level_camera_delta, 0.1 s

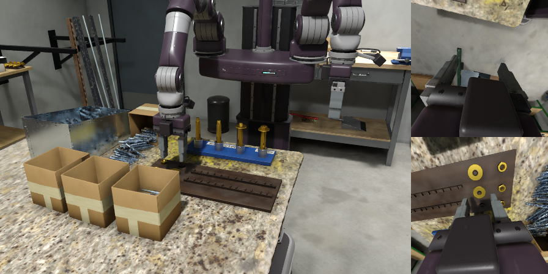R -100 435 887, 0 100 -1, -93 0 37, 50. L 346 294 874, 0 100 0, 37 0 93, 94. Base. Camera 509, -1 39 92, 100 2 0

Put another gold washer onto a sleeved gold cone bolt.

R500510498 L500500500 B500500500
